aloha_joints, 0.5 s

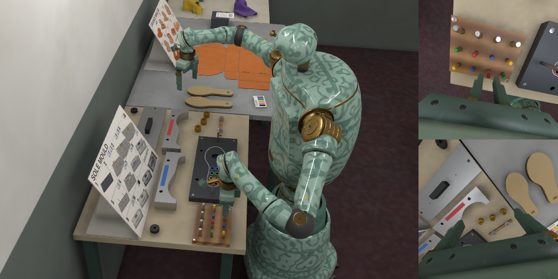R joints 86 72 -67 106 133 -126 117, 455 -402 194, 0 0 -100, -63 -77 0, 110. L joints 46 58 -44 128 113 -129 91, 383 271 72, 0 0 -100, -21 -98 0, 22. Torso joints 286. Base. Camera 632 1392 1262, -13 -78 -61, -99 13 4
[0.795, 1.004, -0.775, 2.237, 1.981, -2.251, 1.591, 0.20, 1.501, 1.255, -1.166, 1.842, 2.328, -2.205, 2.036, 1.00, 0.286, 0.000, 0.000, 0.000]

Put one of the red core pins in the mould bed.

[0.768, 0.995, -0.770, 2.227, 1.944, -2.236, 1.570, 0.20, 1.501, 1.255, -1.166, 1.842, 2.328, -2.205, 2.036, 1.00, 0.286, 0.000, 0.000, 0.000]
